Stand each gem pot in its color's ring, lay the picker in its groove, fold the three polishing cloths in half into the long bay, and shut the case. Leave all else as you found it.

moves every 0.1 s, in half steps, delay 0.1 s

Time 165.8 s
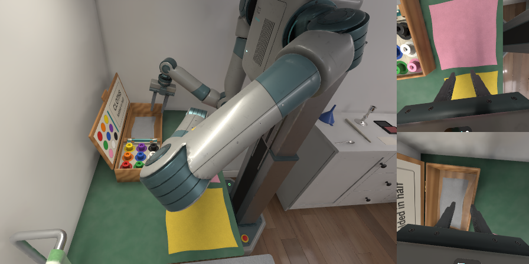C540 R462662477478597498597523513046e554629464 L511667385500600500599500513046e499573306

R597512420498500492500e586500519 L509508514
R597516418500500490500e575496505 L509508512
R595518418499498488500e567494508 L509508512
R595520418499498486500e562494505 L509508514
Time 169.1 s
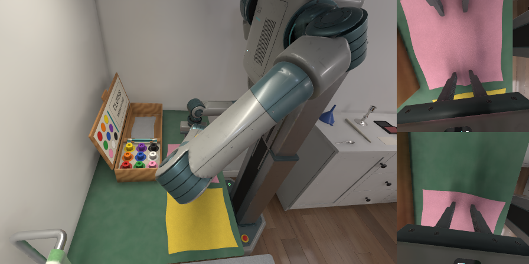C540 R512691437500600500600500510046e591625468 L516691393500600500600500510037e503587317

hold
hold
hold
R500504502498500500497 L502504500500500500497
hold
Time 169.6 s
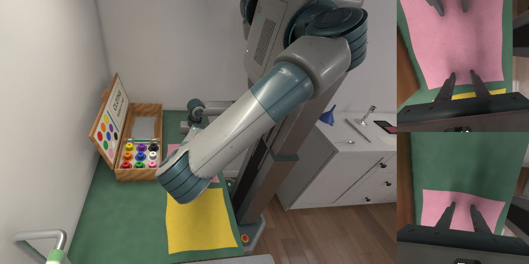C540 R512691437500600500600500510046e591625468 L516691393500600500600500510045e503587317

R502504502500500500497 L502504500500500500497
hold
R502504502500500500497 L502504500500500500497
Re495504507
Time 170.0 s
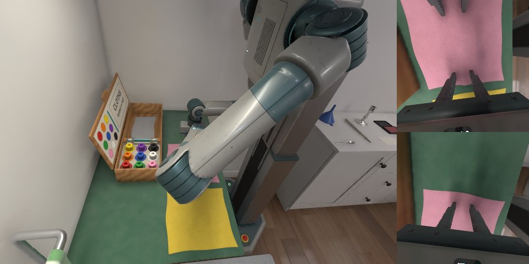C540 R512691437500600500600500509042e591625468 L516691393500600500600500509041e503587317

R502504502500500500497 L502504500500500500497
hold
R500504502500500500497 L502504500500500500497
hold
